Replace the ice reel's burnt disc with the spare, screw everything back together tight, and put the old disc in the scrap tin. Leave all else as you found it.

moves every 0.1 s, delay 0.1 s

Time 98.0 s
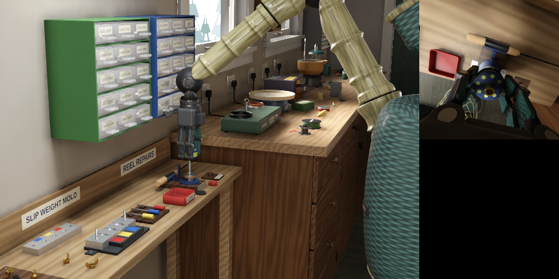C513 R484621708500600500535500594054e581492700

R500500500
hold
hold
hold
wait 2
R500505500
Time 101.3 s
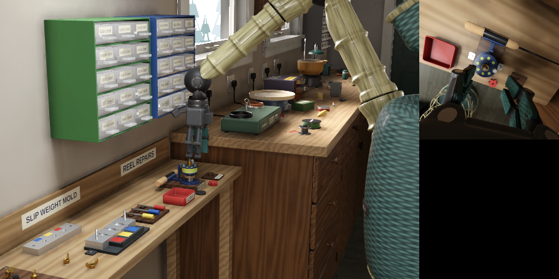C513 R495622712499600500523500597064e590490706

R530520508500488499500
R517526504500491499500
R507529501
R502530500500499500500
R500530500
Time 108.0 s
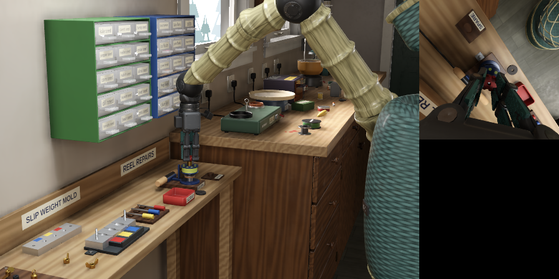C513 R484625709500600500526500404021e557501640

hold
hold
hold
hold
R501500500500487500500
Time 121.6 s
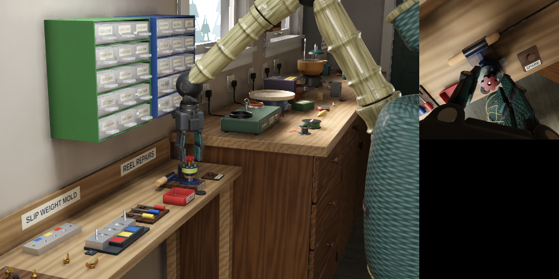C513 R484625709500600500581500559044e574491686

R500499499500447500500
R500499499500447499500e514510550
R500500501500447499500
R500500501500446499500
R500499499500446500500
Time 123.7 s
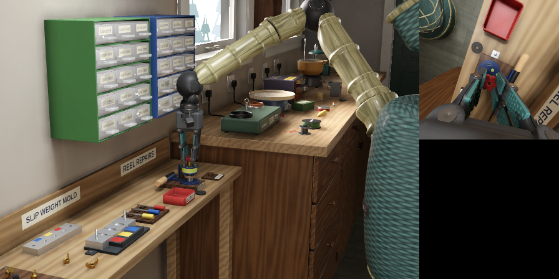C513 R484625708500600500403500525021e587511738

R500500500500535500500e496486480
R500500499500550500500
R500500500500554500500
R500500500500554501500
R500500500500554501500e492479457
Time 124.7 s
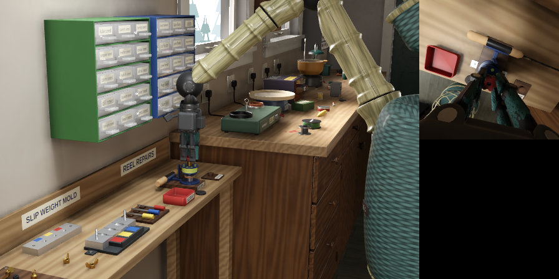C513 R484625708500600499548501588021e577492696

R500500499501554500500
R500500499501554500500
R500501499501553500500
R500501499501554500500e484504453
R500501499501554500500
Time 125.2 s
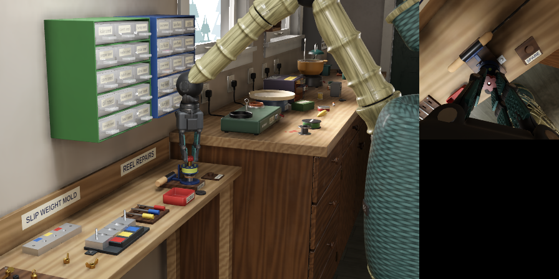C513 R484625709500600499600500502021e569492669

R501501499501554500500
R500501499501554500500
R500501499501554500500
R500501499501554500500
R500501499501542500500
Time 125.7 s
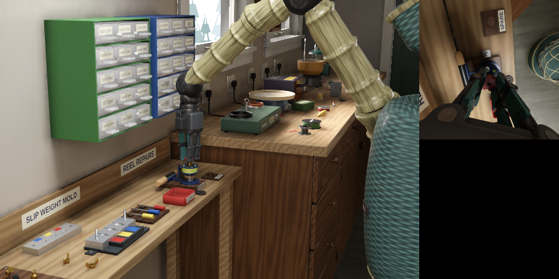C513 R484625709500600499552499414021e559499644

R500501499501519500500
hold
hold
R500501499501499500523
hold
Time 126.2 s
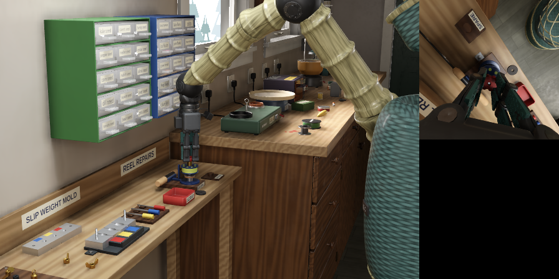C513 R484625709500600500526500403021e558501640

hold
hold
R501500500500496500500
R501500500500477500500
R501500500500456499500
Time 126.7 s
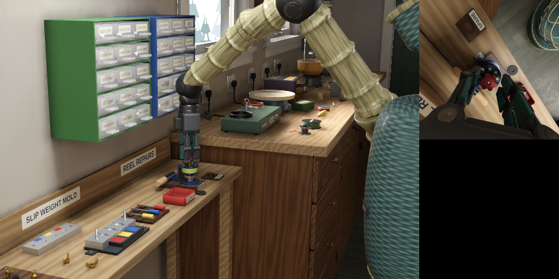C513 R484626708500600500541500409044e559500643

R501499501500447499500e519482545
R500499500500445500500
R500499500500446500500
R500499500500446499500
R500500500500446499500
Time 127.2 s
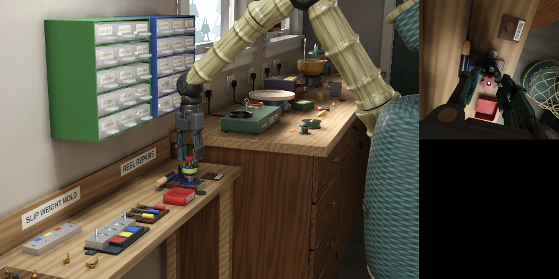C513 R484625709500600501599500489044e569492667

R500500500500446499500
R500499500500446499500
R500499499499446499500e516502552
R501500500499447500500
R501500501500447500500
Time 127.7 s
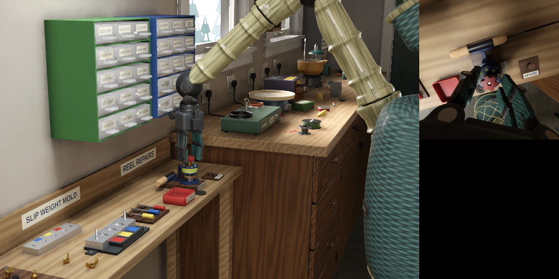C513 R484625708500600500567500574044e577492694

R500500499500446500500
R499499498500446499500e512514549
R500499500500446499500
R500500500500446500500
R500500499500446500500
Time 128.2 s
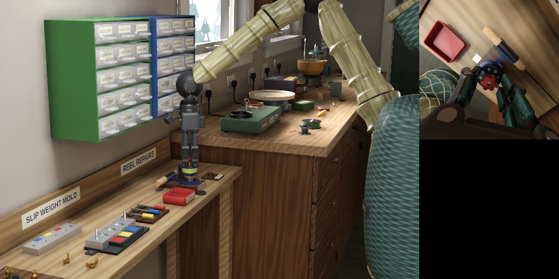C513 R484625709500600500470500595044e583500720

R501500499500446499500e508524543
R500500500500447499500
R500500500500450500500
R500500499500469500500
hold
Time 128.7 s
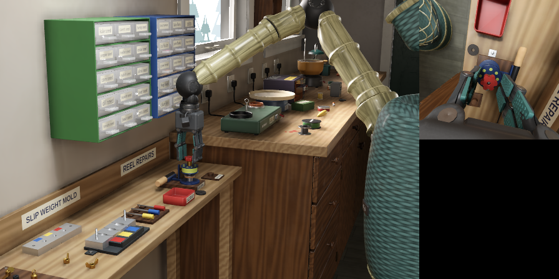C513 R484625709500600500404500528044e586512738

R500499499500499500500
hold
R500500500500500500460
R500500500500500500460
R500499499500501500460
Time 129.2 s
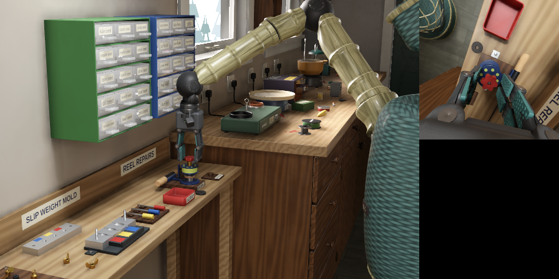C513 R484625709500600500403500525040e587512738

R501499499500501500470
R500499500500500500500
hold
R500500500500504500500
R500500500500523500500e498491488
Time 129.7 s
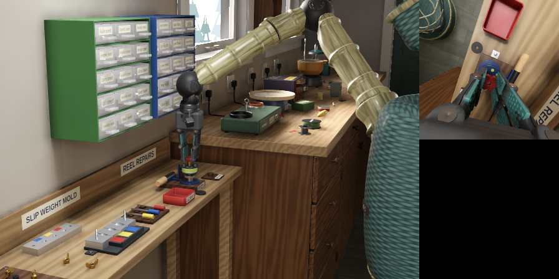C513 R484625708500600500404500528021e586511738

R500500500500544500500
R500500500500553501500
R500500500500554501500
R500500500500554500500e492479458
R500500500501554500500
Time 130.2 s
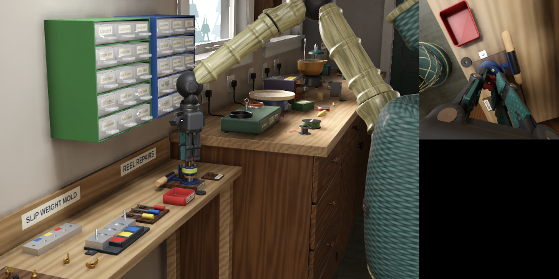C513 R484625708500600499467501594021e583500719

R500500500501554500500e489482454
R500500500501554500500
R500500500501555500500
R500500500501554500500
R500501500501554500500
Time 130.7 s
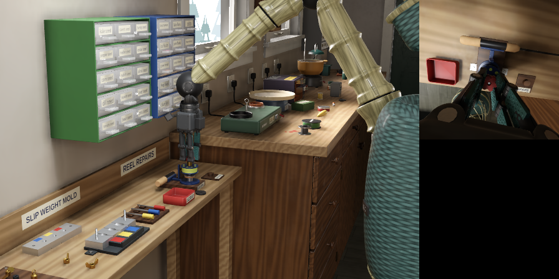C513 R484625708500600499565501576021e577492693

R500501500501554500500e485496452
R500501500501554500500
R501501500501554500500
R500501499501554500500
R500501499501554500500
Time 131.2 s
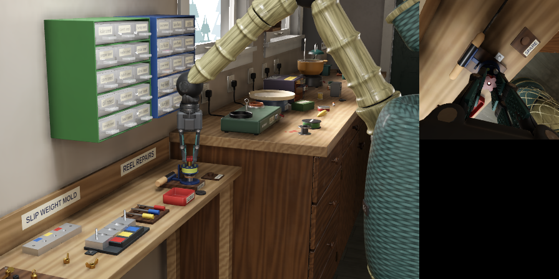C513 R484625709500600499598500481021e568492667

R501501499501554500500
R501501499501554500500e483513456
R501501499501553500500
R501501499501550500500
R500501499501531500500
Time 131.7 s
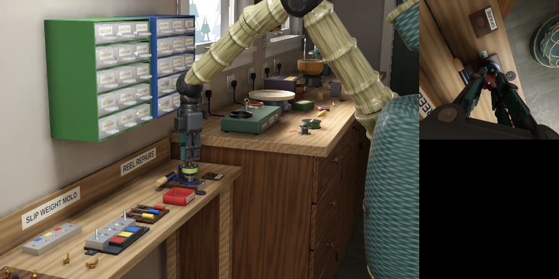C513 R484625709500600499535500406021e559499643

R500501499501510500500
hold
hold
R501501499500500500523
hold
hold
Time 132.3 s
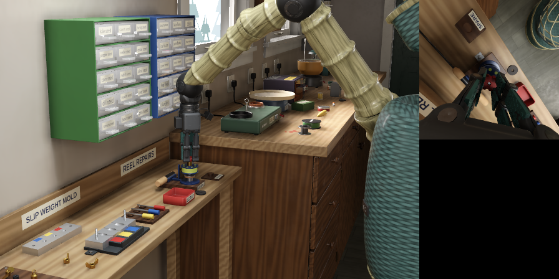C513 R484625709500600499526499403025e558501641

hold
hold
R500500500
R500500500501487500500
R500500500501465500500
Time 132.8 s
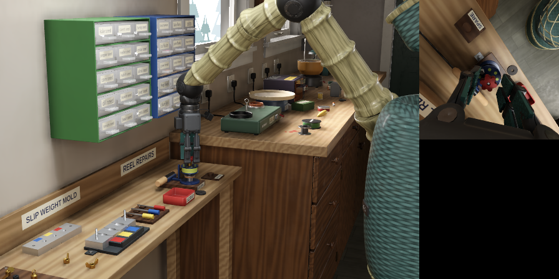C513 R484626708500600500529500404044e559500642

R501499500500450499500
R500499501500447499500
R500499500500446499500
R500499499500446500500
R500499500500446500500e518491550
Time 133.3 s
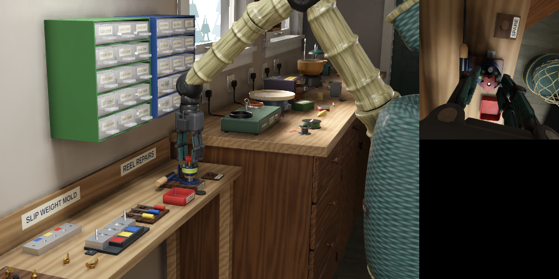C513 R484626709500600501595500468044e568492665

R500500500500446499500
R500500500500446499500
R500500500500447499500
R501499500500446499500
R500499500499446500500
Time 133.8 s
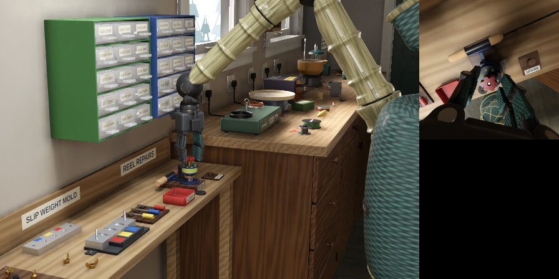C513 R484625709500600501575499567044e576492691

R500500499499446500500e515511551
R500500500500446499500
R500500500500447499500e512516547
R500499499500447500500
R500499500500447500500
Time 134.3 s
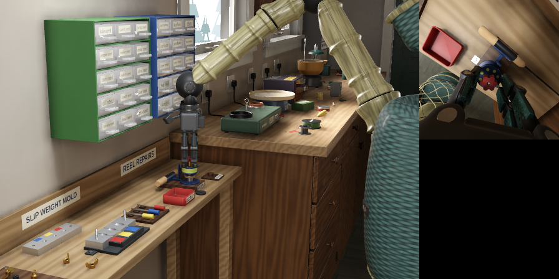C513 R484625708500600500480500598044e583499718

R500500499500446500500e509523544
R500500499500446499500
R501500500500446499500
R500500500500458500500
R500500499500481500500
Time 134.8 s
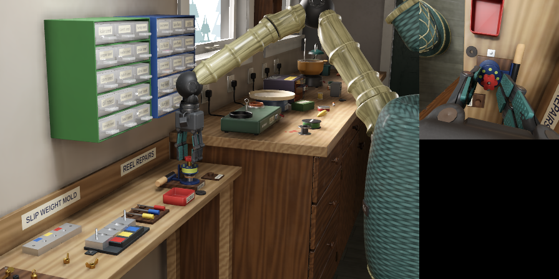C513 R484625709500600500404500529044e587511738

hold
R500499499500500500500
hold
hold
R500500499500500500460
